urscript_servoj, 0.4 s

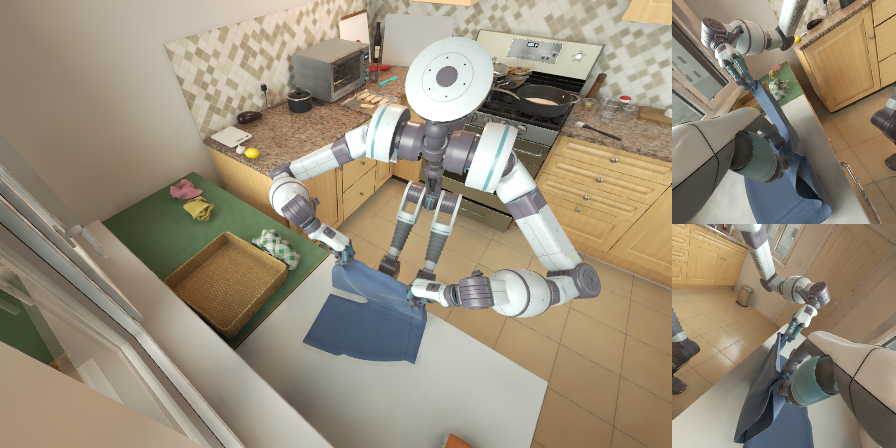R joints 59 57 -29 126 99 -78 -38, 517 -168 987, 0 12 -99, -1 99 12, 0, tips 23 65 149, 29 83 154, 6 53 150. L joints 49 50 -29 126 88 -77 -40, 505 130 902, 0 -12 -99, 0 99 -12, 0, tips 24 -65 149, 30 -85 154, 7 -54 151. Torso joints 450. Base. Camera 1103 174 1859, -60 -36 -71, -48 87 -4
servoj([1.0259, 0.9868, -0.4990, 2.1964, 1.7285, -1.3600, -0.6659]) # right
rq_move(255) # right
set_thumb([0.023, 0.065, 0.149]) # right
set_index([0.029, 0.083, 0.154]) # right
set_middle([0.006, 0.053, 0.150]) # right
servoj([0.8611, 0.8680, -0.5000, 2.1993, 1.5283, -1.3371, -0.6909]) # left
rq_move(255) # left
set_thumb([0.024, -0.065, 0.149]) # left
set_index([0.030, -0.085, 0.154]) # left
set_middle([0.007, -0.054, 0.151]) # left
set_torso([0.450])
set_base([0.000, 0.000, 0.0000])

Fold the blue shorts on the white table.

servoj([1.0294, 0.9744, -0.5093, 2.1733, 1.7248, -1.3660, -0.6761]) # right
set_thumb([0.025, 0.079, 0.141]) # right
set_index([0.029, 0.068, 0.149]) # right
set_middle([0.007, 0.051, 0.149]) # right
servoj([0.8613, 0.8622, -0.5059, 2.1844, 1.5289, -1.3391, -0.6979]) # left
set_thumb([0.024, -0.078, 0.142]) # left
set_index([0.030, -0.072, 0.151]) # left
set_middle([0.007, -0.051, 0.149]) # left
